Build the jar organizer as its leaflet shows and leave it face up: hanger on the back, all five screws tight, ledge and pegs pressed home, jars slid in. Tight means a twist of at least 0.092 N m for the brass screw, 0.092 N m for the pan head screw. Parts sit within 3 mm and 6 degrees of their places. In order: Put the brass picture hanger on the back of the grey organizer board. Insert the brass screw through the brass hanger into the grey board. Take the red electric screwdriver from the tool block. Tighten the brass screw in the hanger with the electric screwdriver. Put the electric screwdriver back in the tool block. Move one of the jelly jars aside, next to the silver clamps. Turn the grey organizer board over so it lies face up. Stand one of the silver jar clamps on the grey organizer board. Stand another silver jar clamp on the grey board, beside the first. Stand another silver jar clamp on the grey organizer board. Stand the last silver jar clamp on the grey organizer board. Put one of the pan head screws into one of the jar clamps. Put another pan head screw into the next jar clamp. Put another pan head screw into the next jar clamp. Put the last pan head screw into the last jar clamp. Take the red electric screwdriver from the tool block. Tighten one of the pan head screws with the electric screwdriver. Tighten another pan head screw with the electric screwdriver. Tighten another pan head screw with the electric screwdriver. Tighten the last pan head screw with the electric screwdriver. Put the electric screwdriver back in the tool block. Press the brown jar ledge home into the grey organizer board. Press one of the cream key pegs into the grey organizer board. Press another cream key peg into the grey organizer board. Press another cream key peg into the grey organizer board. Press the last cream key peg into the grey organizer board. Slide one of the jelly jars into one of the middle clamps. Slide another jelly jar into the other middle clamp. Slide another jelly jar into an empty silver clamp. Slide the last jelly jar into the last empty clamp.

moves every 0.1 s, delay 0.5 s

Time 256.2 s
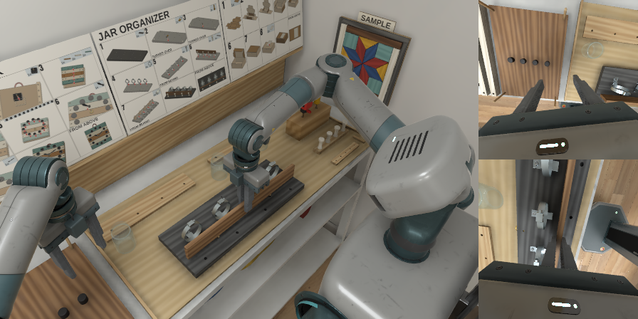C543 R505704417500600500571500429011e566627474 L414679358500600500550500586077e416630275

R502506499
R502505500
hold
R501499500500500500500
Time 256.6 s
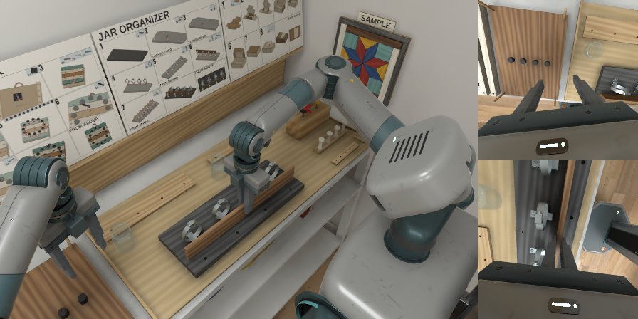C543 R505706417500600500570501429011e566629474 L414679359500600500550500586077e416630275

hold
hold
hold
hold
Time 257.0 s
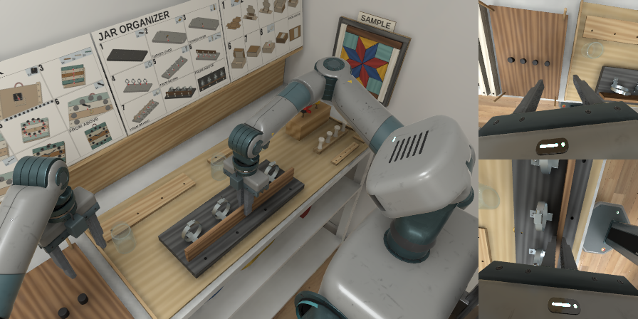C543 R504707417500600500570500429011e566630474 L414679358500600500550500586077e416630275

hold
hold
R502499499
R502498499
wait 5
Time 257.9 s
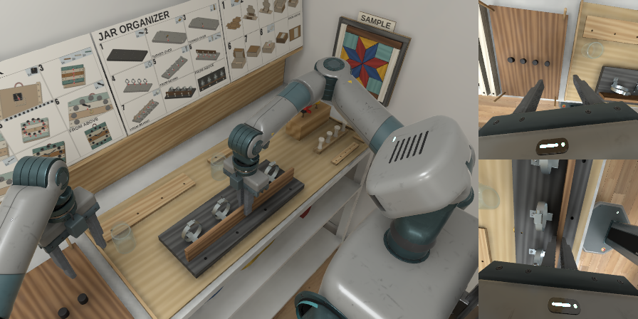C543 R504707417500600500570500429011e566630474 L414679358500600500550500586077e416630275

R502498499500500500516
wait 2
R501499500
R501493500
R501482500
R504469504500498501500
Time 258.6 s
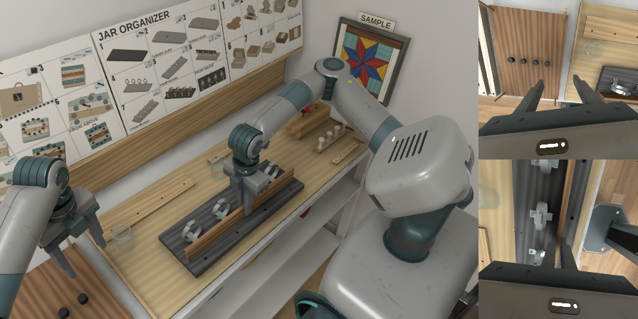C543 R504707417500600500570500429013e566630474 L414679359500600500550500586077e416630275

R510459510500494501500
R519456520500489500500
R528460529500484500500
R535470537500479499509
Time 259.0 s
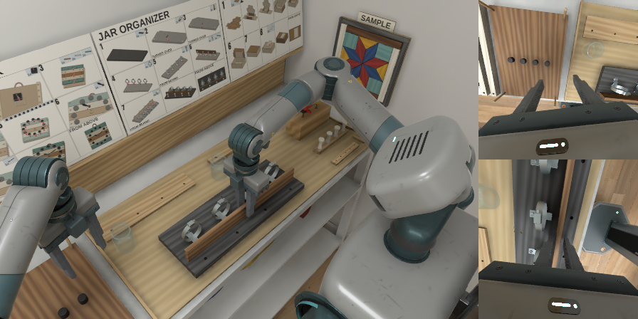C543 R505707417501600500570500429027e566629474 L414679358500600500550500586077e416630275

R539483543500476499500e555501512
R541492545500475499500e558507511
R542498546500475500500e561512509
R543500546500474500500e560515506
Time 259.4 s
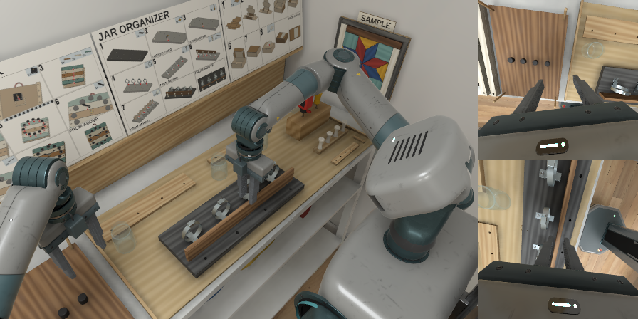C543 R507694420500600500575501434027e572623475 L414679358500600500550500586077e416630275

R543502547501474500500
R542504547501474499500
R542505546501474499500
R541508546501474499500
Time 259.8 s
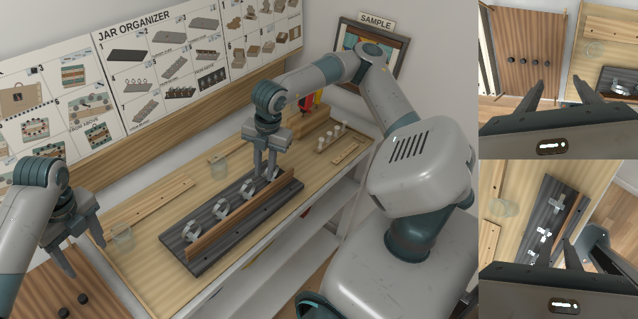C543 R520686435500600500590500457027e592622480 L414679359500600500550500586077e416630275

R541510546501474500500
R541512545501474500500e546512490
R541513545501475499500
R541514545501475499500
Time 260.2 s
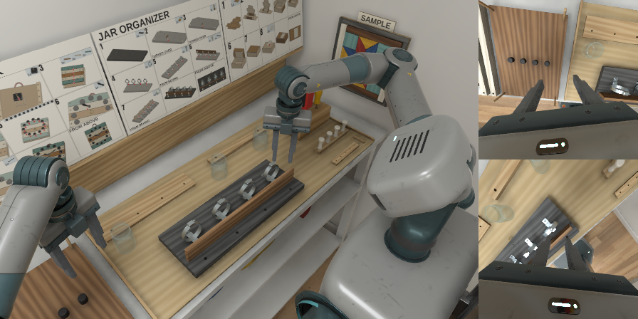C543 R535686452499600500599501489036e615628482 L414679359500600500550500586077e416630275

R540515544500475499500
R540516544501475500500
R539516543501475500500
R535513539501478500500
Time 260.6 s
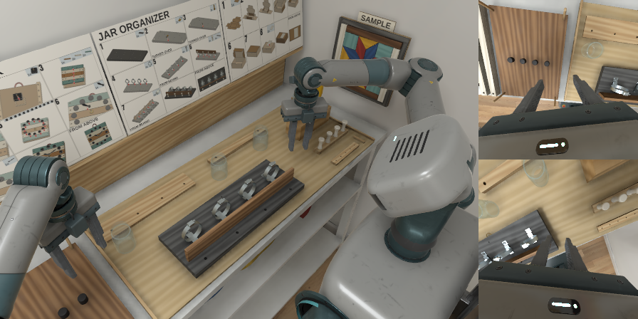C543 R549690469499600500598501521036e633634479 L414679359500600500550500586077e416630275

R528510530501482500500
R518506519501488500500
R509503509
hold
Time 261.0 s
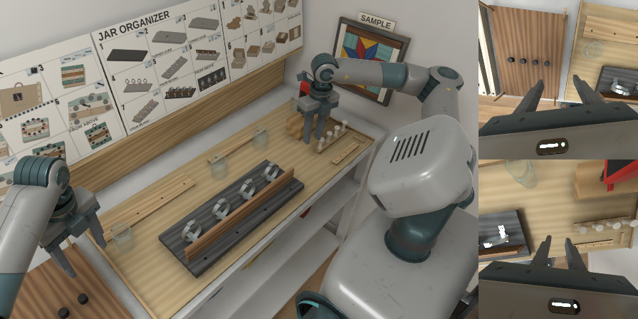C543 R563696486500600499586501550036e647638475 L414679359500600500550500586077e416630276

hold
hold
hold
hold
